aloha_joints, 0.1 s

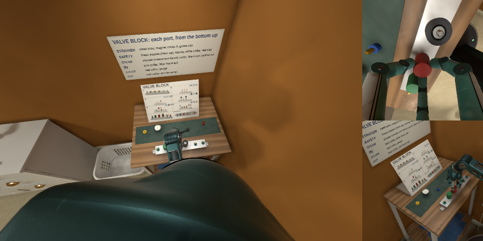R joints -33 -4 117 -10 -74 -166, 367 163 89, -1 -1 -100, -95 -31 1, 33, tips 0 -25 152, 21 12 152, -21 12 153. Torso joints 812. Base. Head 20 57. Camera 96 23 844, 51 18 -84, 34 -94 0
[-0.573, -0.078, 2.037, -0.171, -1.290, -2.899, 0.22, 0.000, -0.025, 0.152, 0.021, 0.012, 0.152, -0.021, 0.012, 0.153, 0.812, 0.000, 0.000, 0.000, 0.343, 0.995]

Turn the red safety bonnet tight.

[-0.611, -0.070, 2.028, -0.292, -1.325, -2.719, 0.10, 0.000, -0.014, 0.148, 0.006, 0.004, 0.145, -0.005, 0.003, 0.144, 0.812, 0.000, 0.000, 0.000, 0.343, 0.995]
